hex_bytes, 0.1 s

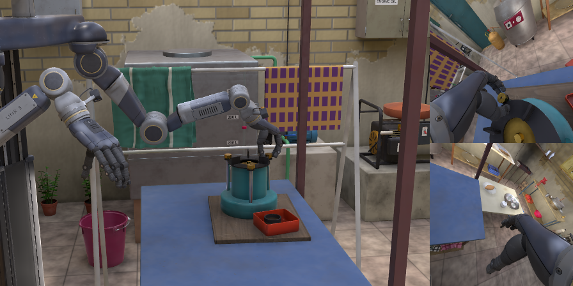R -254 403 1225, 0 100 0, 88 0 -48, 96, tips 15 -12 123, 21 106 124, 4 106 125, -13 107 122, -28 104 102. L 182 534 1860, 0 100 0, -85 0 -52, 32, tips 15 -23 124, 24 -69 125, 7 -70 125, -10 -40 66, -21 -39 58. Base. Camera 735, 0 26 97, 100 1 0

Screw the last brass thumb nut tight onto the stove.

8008008008008008000008008008008008008008008008008008008008008008008008008007FC7FF574ACB800800800800800800800800800800800800800800800800800800
